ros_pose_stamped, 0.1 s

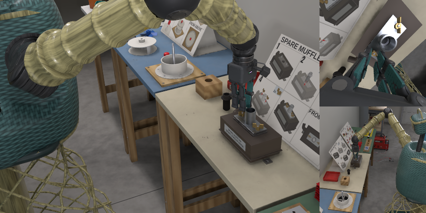R 668 -326 132, 0 0 -100, -92 -38 0, 17. Base. Camera 44 -1318 812, 28 82 -50, 93 -37 -7
pose: {position: {x: 0.6685, y: -0.3255, z: 0.1319}, orientation: {x: 0.831, y: -0.557, z: 0.000, w: 0.000}}
gripper: {position: 0.0170}
base: {forward: 0.0000, left: 0.0000, turn_left: 0.000}

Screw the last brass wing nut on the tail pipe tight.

pose: {position: {x: 0.6682, y: -0.3274, z: 0.1315}, orientation: {x: 0.937, y: -0.350, z: -0.001, w: 0.000}}
